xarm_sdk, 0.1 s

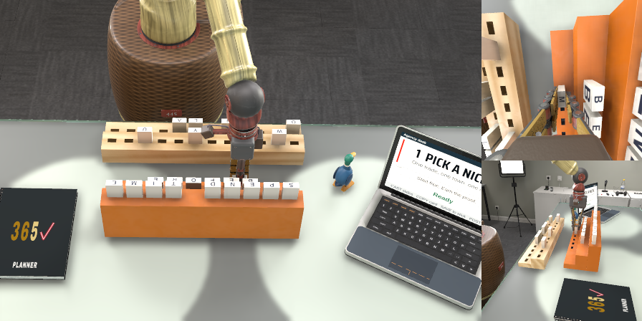R 623 160 69, -1 0 -100, 100 -6 -1, 15. Camera 1821 -1 1590, -63 9 -77, 8 100 4
arm.set_servo_cartesian([623.0, 159.9, 69.2, -179.6, 0.0, 86.3])
arm.set_gripper_position(95)

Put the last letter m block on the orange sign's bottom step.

arm.set_servo_cartesian([622.9, 159.7, 69.1, -179.5, 0.1, 86.4])
arm.set_gripper_position(192)
